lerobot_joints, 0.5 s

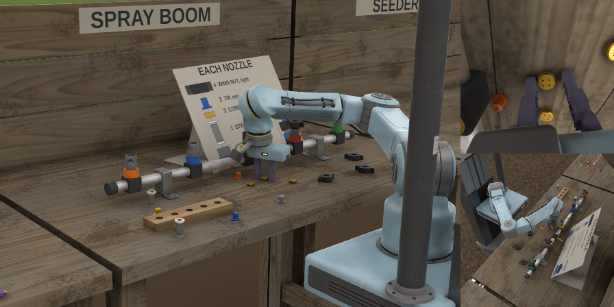R joints 43 87 98 112 136 -127 3, 538 13 835, 4 -12 -99, -93 -36 0, 28. Torso joints 450. Base. Camera -745 1193 1375, 74 -62 -27, -64 -77 1
{"j1.pos": 43.4, "j2.pos": 87.1, "j3.pos": 97.8, "j4.pos": 112.2, "j5.pos": 136.1, "j6.pos": -127.2, "j7.pos": 2.7, "grip.pos": 38, "t1.pos": 449.6, "forward.pos": 0.0, "left.pos": 0.0, "turn_left.pos": 0.0}

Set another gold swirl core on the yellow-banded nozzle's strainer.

{"j1.pos": 43.4, "j2.pos": 87.1, "j3.pos": 97.8, "j4.pos": 112.2, "j5.pos": 136.1, "j6.pos": -127.2, "j7.pos": 2.7, "grip.pos": 20, "t1.pos": 449.7, "forward.pos": 0.1, "left.pos": -0.2, "turn_left.pos": 0.0}
